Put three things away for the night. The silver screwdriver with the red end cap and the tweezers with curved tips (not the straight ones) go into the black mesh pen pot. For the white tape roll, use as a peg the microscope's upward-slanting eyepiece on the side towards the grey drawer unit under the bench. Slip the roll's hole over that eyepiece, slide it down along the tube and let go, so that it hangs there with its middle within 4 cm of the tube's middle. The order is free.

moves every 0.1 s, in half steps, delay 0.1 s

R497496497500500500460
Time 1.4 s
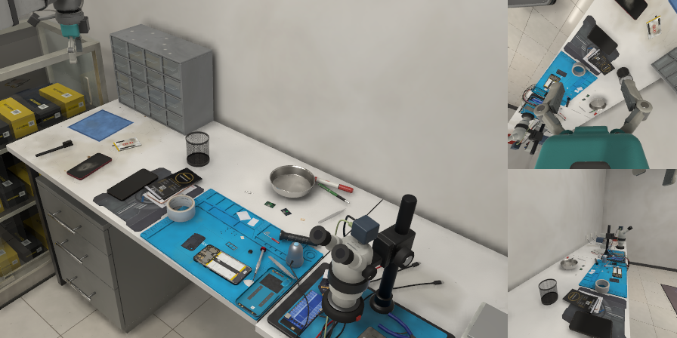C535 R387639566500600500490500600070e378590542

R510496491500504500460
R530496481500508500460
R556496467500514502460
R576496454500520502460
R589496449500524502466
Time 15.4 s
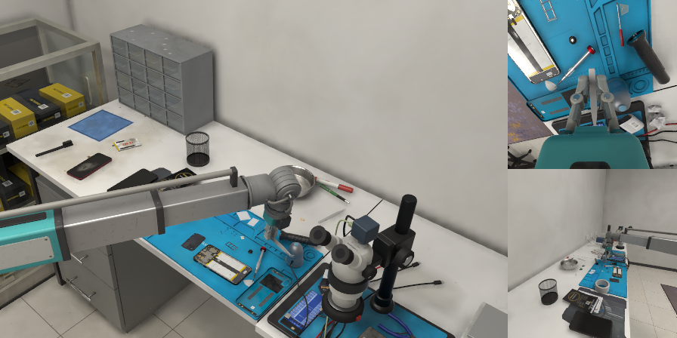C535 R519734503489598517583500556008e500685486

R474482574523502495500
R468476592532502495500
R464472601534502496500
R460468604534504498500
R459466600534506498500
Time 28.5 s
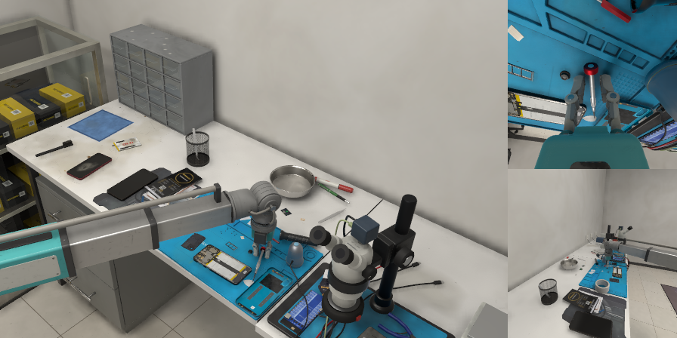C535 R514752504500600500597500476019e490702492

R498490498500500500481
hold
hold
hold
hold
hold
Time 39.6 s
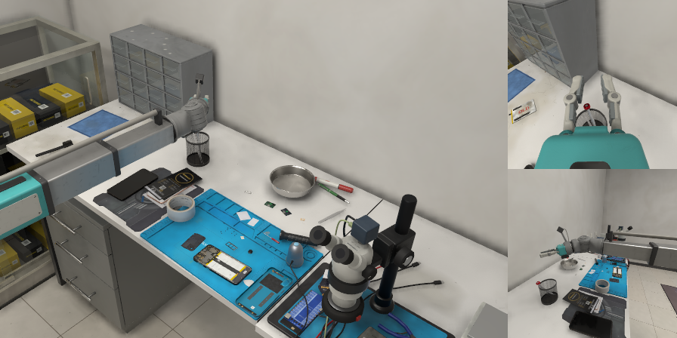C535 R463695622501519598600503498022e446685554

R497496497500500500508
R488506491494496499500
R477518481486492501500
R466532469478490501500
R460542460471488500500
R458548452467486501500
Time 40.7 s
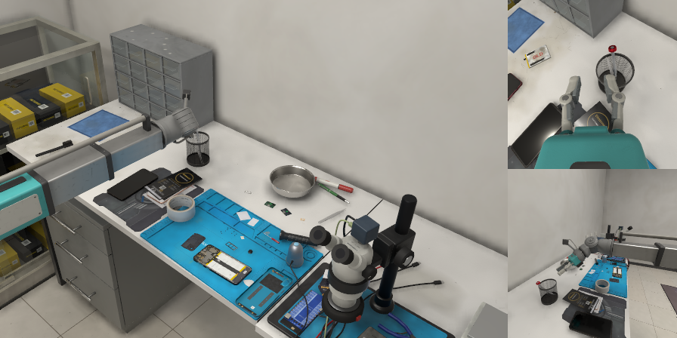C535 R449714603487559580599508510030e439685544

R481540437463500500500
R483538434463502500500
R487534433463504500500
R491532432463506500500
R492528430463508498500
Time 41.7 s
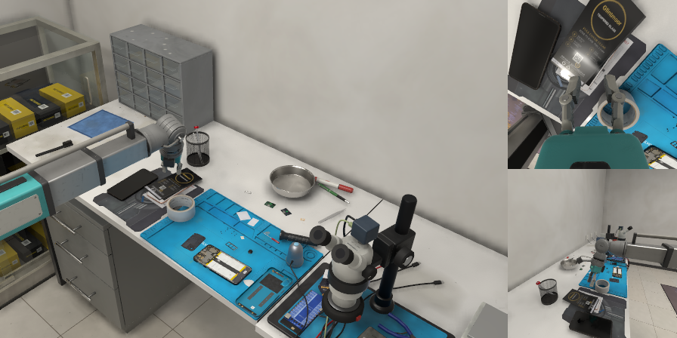C535 R443732567494596527599509491030e430685533

R498506429468516495500
R497502433470514493500
R499500449476510493500
R499498467485508497500
R498496484
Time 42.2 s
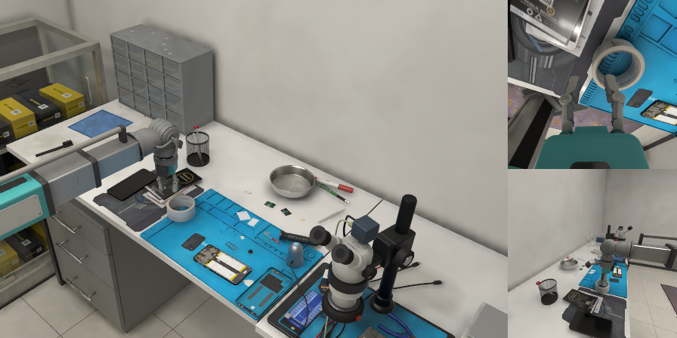C535 R443734550500600502598501478030e427685529

R499496494498502498500
hold
hold
hold
hold
R500500498
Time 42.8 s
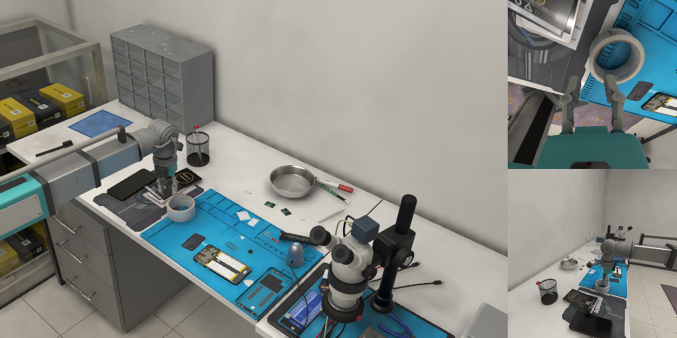C535 R443734549500600500597500477030e427685529

R500514498e501518504
R498532498e501534504
R498544498e501544504
R498546498e501546504
R500538498e501542504
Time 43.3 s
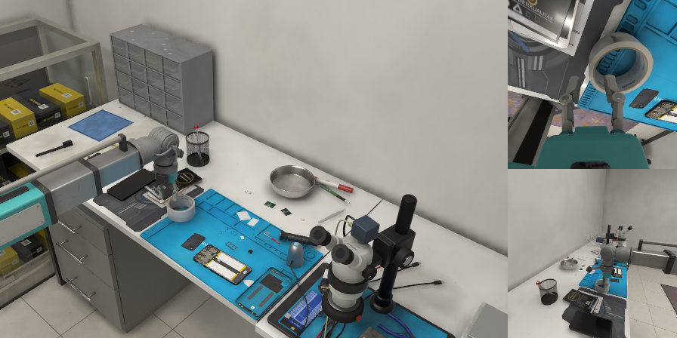C535 R443742549500600500597500477030e427691529

R500524498e501528504
hold
hold
hold
hold
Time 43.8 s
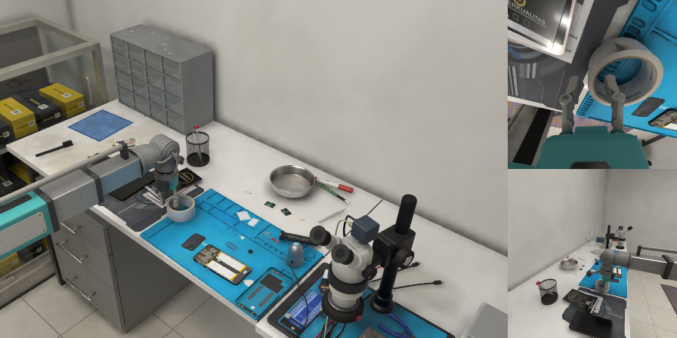C535 R443747549500600500597500477030e427697529

R498496498500500500470
hold
hold
hold
hold
hold
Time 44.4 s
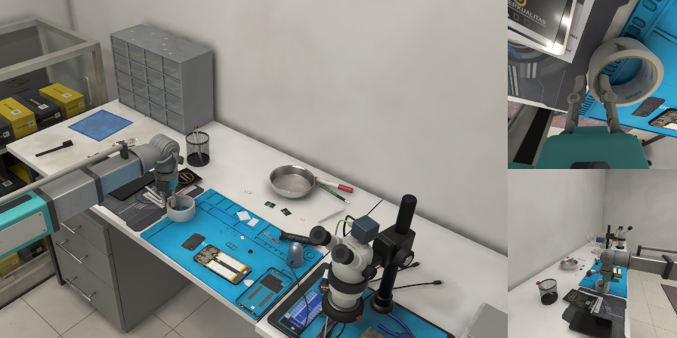C535 R443747549500600500597500477008e427697530

hold
hold
hold
hold
R500494498
R500488498e501492504
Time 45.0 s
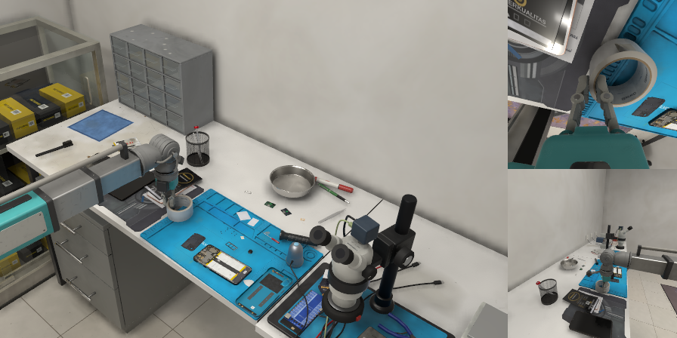C535 R443747549500600500597500477007e427697529

R498478498e501482504
R498466498e501470504
R498456498e501462504
R500448498e501456504
R500442498e501456504
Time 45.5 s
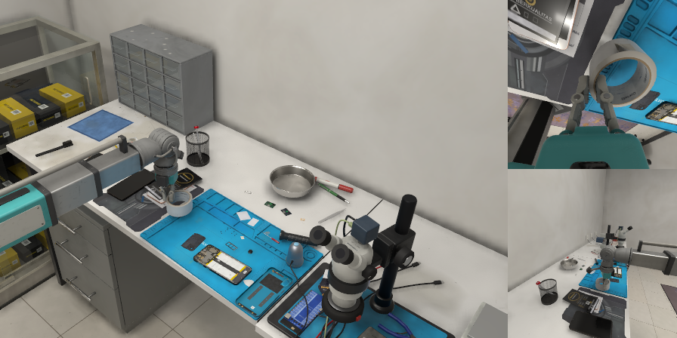C535 R443739549500600500597500477007e427689529

R500438498e501456504
R498438498e501456504
R498440498e499456504
R498440498e501456504
R500438498e501456504
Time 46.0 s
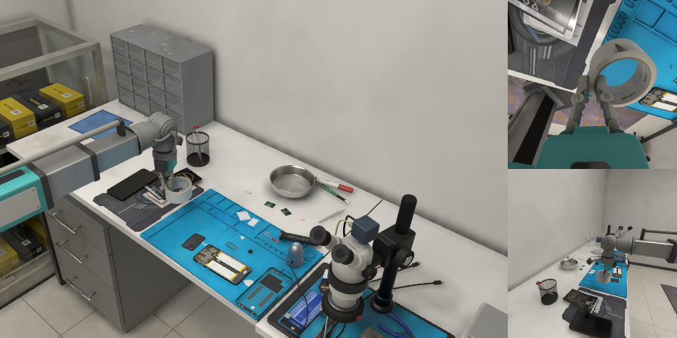C535 R443727549500600500597500477007e427676530

R500438498e501456504
R498438498e501456504
R497440497e499456504
R497438497e501456504
R500440498e501456504
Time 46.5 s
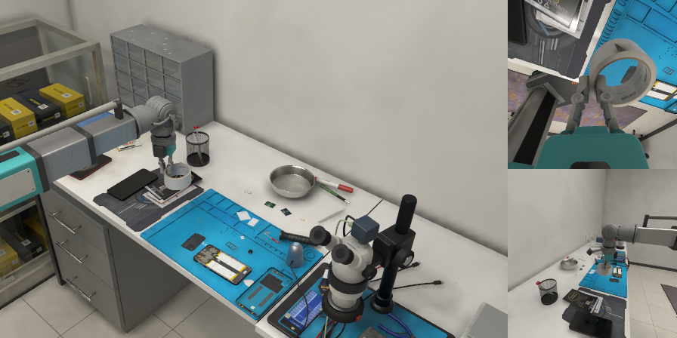C535 R443714549500600500597500477007e427664529

R500440498e501456506
R498440498e501456506
R498440498e499456504
R498438498e501456506
R500440498e501456504
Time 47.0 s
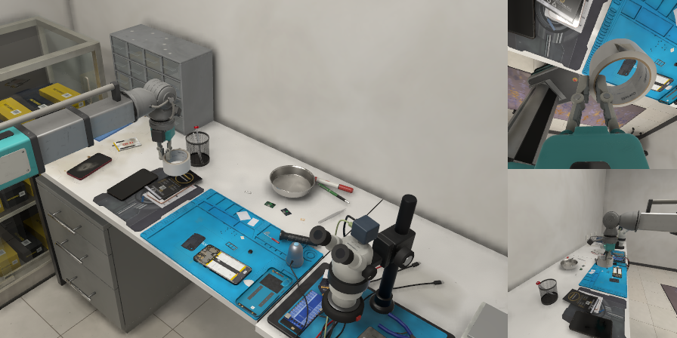C535 R443702549500600500597500477007e427651529

R500444498e501456504
R498452498e501456504
R497466497e499470504
R497484497e501488504
hold
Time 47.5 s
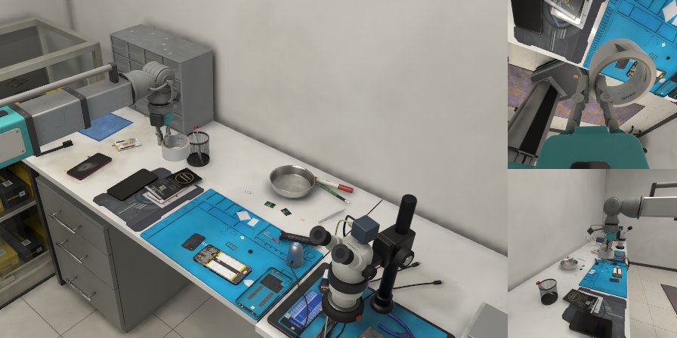C535 R443691549500600500597500477007e427642529

hold
hold
R499496496502498500500
R503496487506496501500
R508494472515494501500
R516492453523492501500
